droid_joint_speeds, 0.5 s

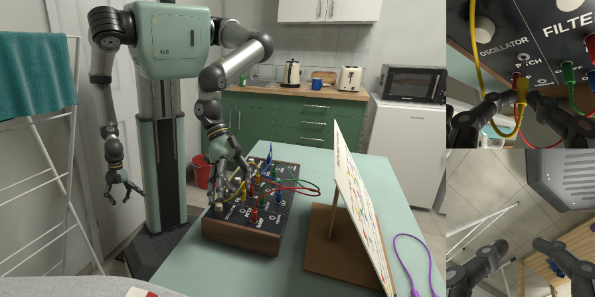R joints -59 0 5 108 -2 -41 -90, 88 -278 628, 13 -5 -99, 1 100 -5, 25, tips 0 -22 145, 23 102 129, 0 20 147, -23 102 129. L joints 83 -5 -105 65 -64 -39 75, 695 -71 924, 62 7 -78, -12 99 0, 8, tips 0 15 145, 23 -83 143, 0 -11 147, -23 -83 143. Torso joints 805. Base. Camera 1196 -445 1281, -79 50 -36, 53 85 1

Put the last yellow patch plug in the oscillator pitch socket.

[0.00, 0.00, 0.00, 0.00, 0.00, 0.00, 0.00, 0.80, 0.000, 0.000, 0.000, 0.000, 0.000, 0.000, 0.000, 0.000, 0.000, 0.000, 0.000, 0.000, -0.04, -0.01, -0.03, -0.04, 0.06, -0.01, -0.04, 1.00, 0.000, 0.000, 0.000, 0.000, 0.000, 0.000, 0.000, 0.000, 0.000, 0.000, 0.000, 0.000, 0.000, 0.000, 0.000, 0.000]
